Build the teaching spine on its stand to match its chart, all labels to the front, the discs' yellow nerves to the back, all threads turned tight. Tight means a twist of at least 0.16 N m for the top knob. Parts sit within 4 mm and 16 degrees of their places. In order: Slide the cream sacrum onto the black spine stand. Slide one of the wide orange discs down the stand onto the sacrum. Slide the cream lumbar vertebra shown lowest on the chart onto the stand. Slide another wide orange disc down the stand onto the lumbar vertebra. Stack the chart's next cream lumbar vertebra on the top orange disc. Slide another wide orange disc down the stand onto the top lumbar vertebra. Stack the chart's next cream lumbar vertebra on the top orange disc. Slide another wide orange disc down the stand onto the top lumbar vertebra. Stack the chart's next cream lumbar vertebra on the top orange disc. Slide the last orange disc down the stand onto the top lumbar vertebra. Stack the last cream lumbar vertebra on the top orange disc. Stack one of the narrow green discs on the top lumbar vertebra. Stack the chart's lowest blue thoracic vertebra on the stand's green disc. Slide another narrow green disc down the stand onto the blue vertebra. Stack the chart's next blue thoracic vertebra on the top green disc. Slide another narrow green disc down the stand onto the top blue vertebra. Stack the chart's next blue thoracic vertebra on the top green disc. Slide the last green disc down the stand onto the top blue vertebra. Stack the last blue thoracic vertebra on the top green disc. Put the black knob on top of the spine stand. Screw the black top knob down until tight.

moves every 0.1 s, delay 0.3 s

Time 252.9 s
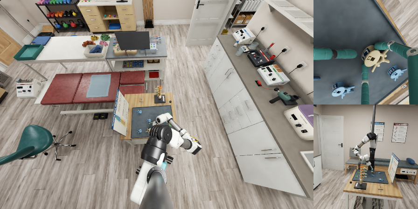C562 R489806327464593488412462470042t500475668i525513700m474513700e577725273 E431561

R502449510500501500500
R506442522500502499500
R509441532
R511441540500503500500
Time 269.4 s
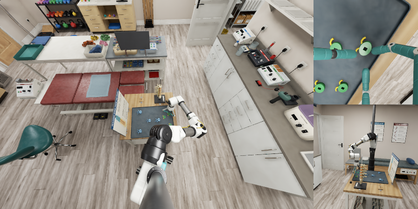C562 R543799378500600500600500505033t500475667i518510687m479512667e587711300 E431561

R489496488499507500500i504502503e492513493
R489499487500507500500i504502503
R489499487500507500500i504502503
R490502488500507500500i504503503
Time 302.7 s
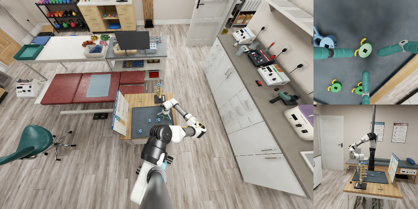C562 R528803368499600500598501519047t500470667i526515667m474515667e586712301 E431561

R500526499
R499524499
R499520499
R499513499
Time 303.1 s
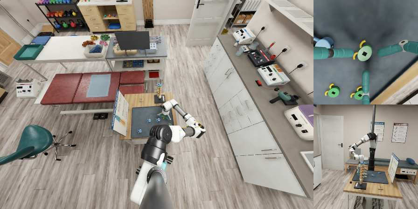C562 R528808368499600500598501519047t500470667i526515667m474515667e585713301 E431561

hold
hold
hold
Rt500505500i496498500m504498500
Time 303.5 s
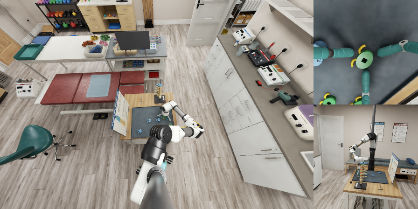C562 R528814368499600500598501519047t500470667i526515667m474515667e584715301 E431561

hold
Rt500504501
Rt500504501i496498501m504498501
Rt500504501i496498501m504498501
Rt500504500i496497500m504497500
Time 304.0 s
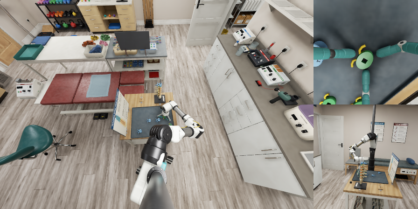C562 R528814368499600500598501519040t500474667i523513667m477513667e584715302 E431561

Rt500504500i496497500m504497500
Rt500500501i499499500m500499500
Rt500502499i497499498m503498498
hold
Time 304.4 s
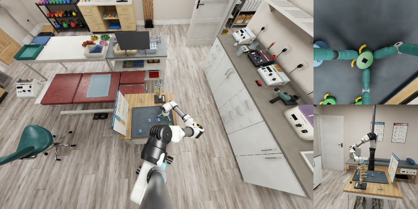C562 R528814368499600500598501519030t500479667i519511668m482511668e584715302 E431561

hold
Ri498498499m502499499
hold
hold
R500490500e500499501
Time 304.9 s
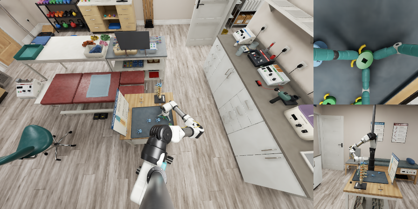C562 R528814368499600500598501519029t500479666i518511667m482510667e584715302 E431561

R499478500e503495502
R498461502e508488504
R497447505501500499500e510483509
R495438512502500500500e505490509
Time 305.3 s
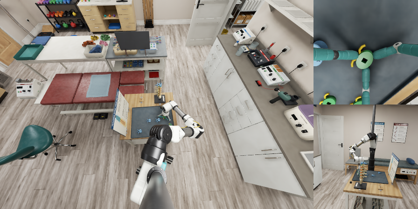C562 R528813368499600500598501519029t500479667i518510667m482511667e584715301 E431561

R494433519502501500500e500497511
R493431523502502500500e497497517
R492431526503502500500e498492525
R492431528503502500500e499486531
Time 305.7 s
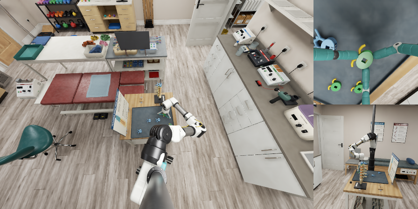C562 R527797371499600501598501519029t500479667i518510667m482511667e586711302 E431561

R492432529503502500500e498484535
R491431528503502500500e496482537
R491431528503502500500e495481538
R491431528504502500500e493480539
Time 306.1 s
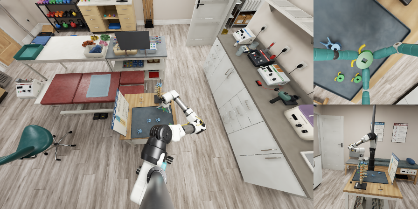C562 R525775380498600505599501516029t500479667i518510667m482511667e586709308 E431561

R491432528504503500500e495473540
R491432528504503500500
R491432528503502500500
R491431528503502500500
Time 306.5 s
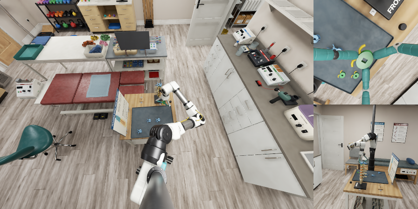C562 R523753389498600508599501514029t500479667i518510667m482511667e585703319 E431561

R491432528503502500500
R490432529503502500500
R490434532503502500500
R490441541500502500500
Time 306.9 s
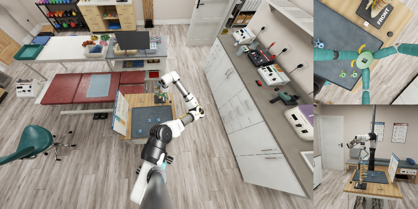C562 R520731399498599512599501511029t500479667i518510667m482511667e583694331 E431561

R489451550497502499500e471455546
R489467558492502499500e464455547
R489482561490502499500
R491492554490502499500
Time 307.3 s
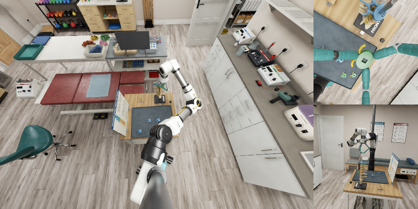C562 R517711410498599514600501509029t500479667i518510667m482511667e576684345 E431561

R493497542493502499500
R496499525496501499500
Ri499499500m502498499
hold
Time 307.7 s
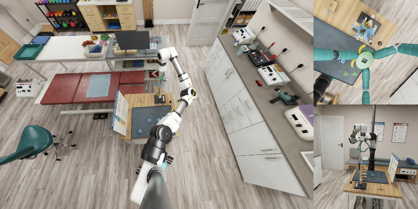C562 R514705428499600502600501507029t500479667i518510667m482511667e564670358 E431561

hold
hold
R501498498501500500500
hold
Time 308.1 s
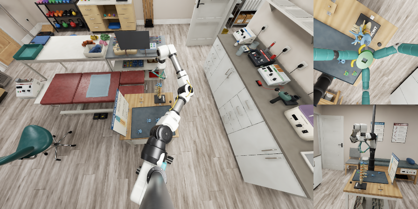C562 R514705432499600499600501506029t500479667i518510667m482510667e559666362 E431561

R500501498501500501500e498503501
R500507499501499502500e500506499
R500513499502499503500
R500516499
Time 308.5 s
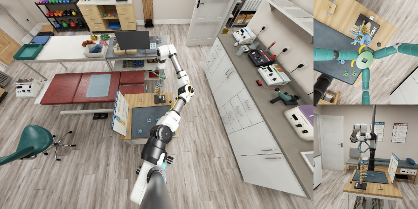C562 R514705432499600500600500506029t500479667i518511667m482510667e559667362 E431561

R500518499
R500518499
R500519499500500501500
R500519498
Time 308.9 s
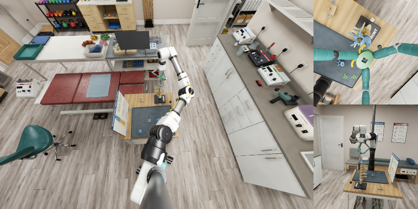C562 R514709433497600502600503507029t500479667i518511667m482510667e560670361 E431561

R500522498
R500527498
R500533499e500514497
R500537499e499517497
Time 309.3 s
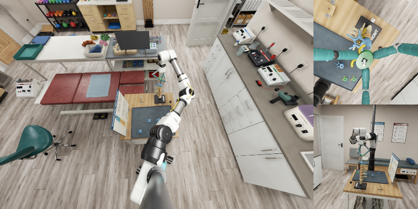C562 R514716433496600502600503507029t500479667i518510667m482510667e562672360 E431561

R500536499e499516497
R500529498e499511498
R500520498
hold
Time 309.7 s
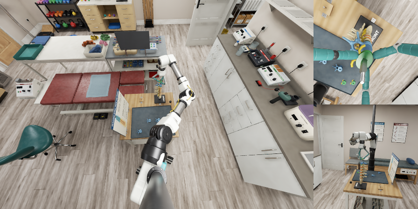C562 R514726433496600502600504507029t500479667i518510667m482510667e563676358 E431561

R499504499
hold
hold
hold
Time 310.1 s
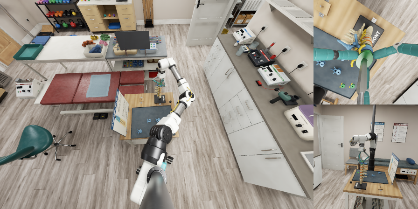C562 R514733433496600502600504507029t500479667i518510667m482510667e564679357 E431561

Rm501499500
Rt500501500i499500500
Rt500499500i501500500m499500500
Rt500498500i501501500m499501500
Rt500498500i502501500m498501500
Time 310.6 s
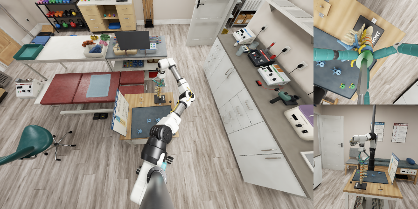C562 R514734433496600502600504507029t500479667i518510667m482510667e563679357 E431561

Rt500497500i503501500m498501500
R500498498t500494500i506503500m495503500
Ri506503500m495503500
Rt500496500
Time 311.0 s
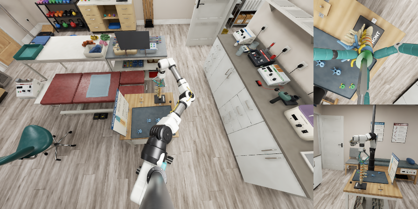C562 R514734433496600502600504507034t500477667i520512668m480511668e563679357 E431561

hold
R500498498
R501491497
R503484494
R509481485
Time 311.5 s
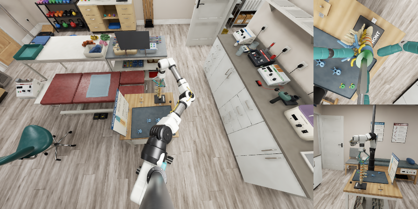C562 R514734433496600502600504507047t500470667i526515668m475514668e563679357 E431561

R516485473501500500500
R525493459504500500500
R531501449507501500500
R532510441511502500500
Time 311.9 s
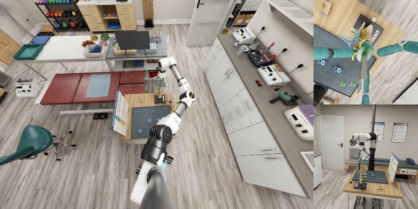C562 R515729431496600502600504507047t500470667i526515668m475514668e564679356 E431561

R528520438512504500500
R516532441508508500500
R503543446503512501500
R491550452499516501500
